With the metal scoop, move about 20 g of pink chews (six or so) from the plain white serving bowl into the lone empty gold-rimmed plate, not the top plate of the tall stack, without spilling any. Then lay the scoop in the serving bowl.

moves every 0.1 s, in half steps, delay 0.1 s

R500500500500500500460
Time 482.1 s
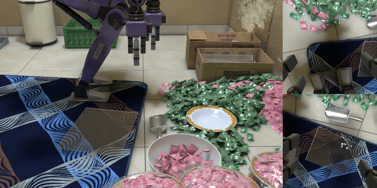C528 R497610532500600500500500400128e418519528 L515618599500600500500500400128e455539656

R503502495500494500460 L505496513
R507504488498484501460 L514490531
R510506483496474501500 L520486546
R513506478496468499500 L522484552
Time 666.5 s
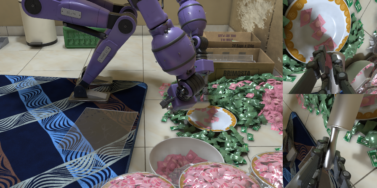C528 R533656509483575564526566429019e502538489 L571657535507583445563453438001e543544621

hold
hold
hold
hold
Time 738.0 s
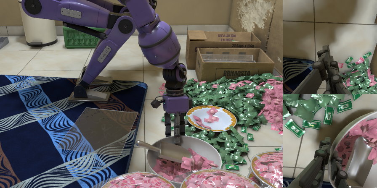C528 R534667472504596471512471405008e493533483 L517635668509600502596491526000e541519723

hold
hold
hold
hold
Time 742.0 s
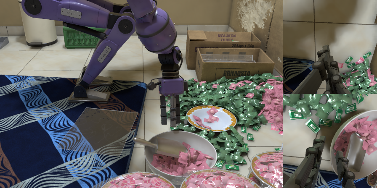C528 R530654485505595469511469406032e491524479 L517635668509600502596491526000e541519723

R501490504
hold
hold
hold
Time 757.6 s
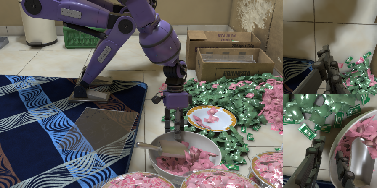C528 R534666480503597474512474404028e493533483 L517635668509600502596491526000e541519723

hold
hold
hold
R496500501498496501500e504494499
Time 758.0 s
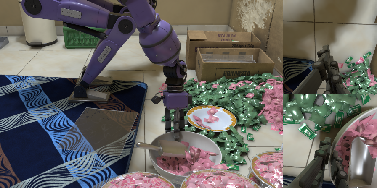C528 R534666480503597475511474404008e493533483 L517635668509600502596491526000e541519723

R490500501498492501500
R482500501500488500500
R475500500500486500500
R469500500498484501500
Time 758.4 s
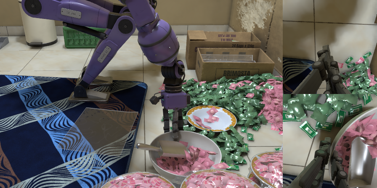C528 R532666480505597475516475405008e492532483 L517635668509600502596491526000e541519723

R467500500498482501500
R467498500498482501500
R468498498500482500500
R470498497500482500500
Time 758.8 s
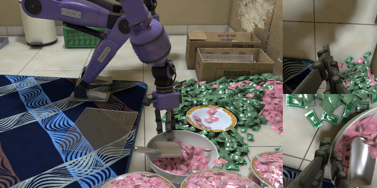C528 R525666480508597475529474408008e489530481 L517635668509600502596491526000e541519723

R475498498498484501500
R480500501498490501500
R484500502501494502528
hold
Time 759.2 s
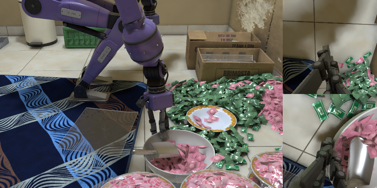C528 R520666479511596476539474412003e485528480 L517635668509600502596491526000e541519723

hold
hold
hold
hold
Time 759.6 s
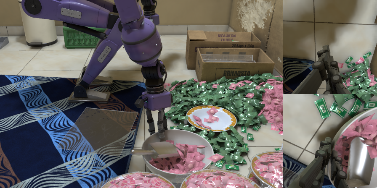C528 R519666479511597477540474412013e485528480 L517635668509600502596491526000e541519723

hold
hold
R500498500
R499492502
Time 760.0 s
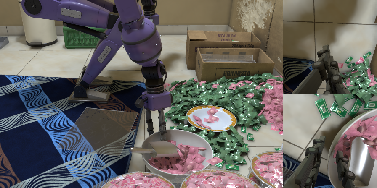C528 R519666479511597477540474412032e485528480 L517635668509600502596491526000e541519723

R499482504
R498468507
R494458508
R493452512
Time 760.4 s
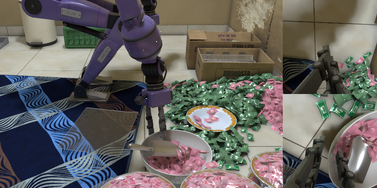C528 R519662480511597477540474412032e485524478 L517635668509600502596491526000e541519723

R496450509500498500508
R509454496498492501500
R519460478499488502518
R534468462500480506500
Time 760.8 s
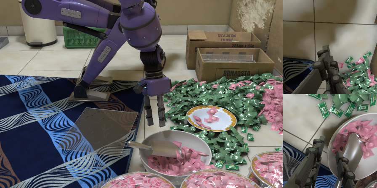C528 R518652482512596476543474414032e486514475 L517635668509600502596491526000e541519723

R541474452498474507528
R549478444498472507500
R551484441498470509519
R554488438496468509500
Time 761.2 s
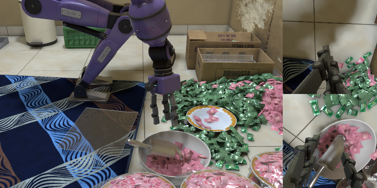C528 R527646472511597477558475423060e492507475 L517635668509600502596491526000e541519723

R553490441496468509512
R553492441496468507500
R549496444498468507500
R546498447498470507500
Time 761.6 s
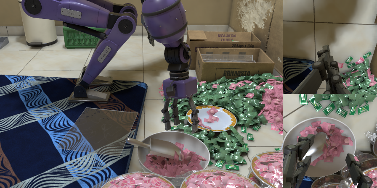C528 R539643459511597477577477440079e500506476 L517635668509600502596491526000e541519723

R547498449496472507500
R540498456498476507500
R532500465497480505500
R522500474497486503500e514514507
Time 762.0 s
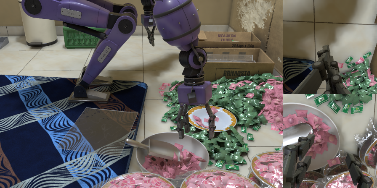C528 R549643448510597478588481457079e505509478 L517635668509600502596491526000e541519723

R514500482499490502500
R508500492
hold
hold
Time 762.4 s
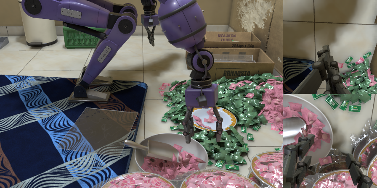C528 R552643444510597478592482465079e507511479 L517635668509600502596491526000e541519723

hold
hold
hold
hold
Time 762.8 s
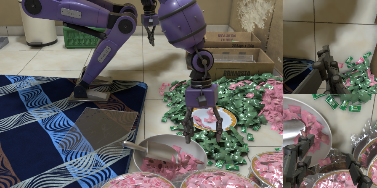C528 R552643444510597477592482465080e507511479 L517635668509600502596491526000e541519723

hold
hold
hold
hold
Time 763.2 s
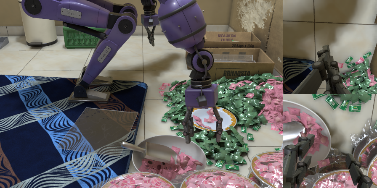C528 R552643444510597477592482464080e507511479 L517635668509600502596491526000e541519723

hold
hold
hold
hold
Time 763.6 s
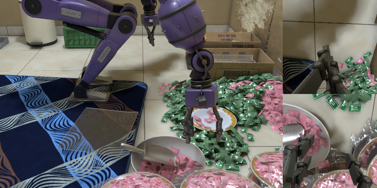C528 R552643444510597477592482464080e507511479 L517635668509600502596491526000e541519723

hold
hold
hold
hold
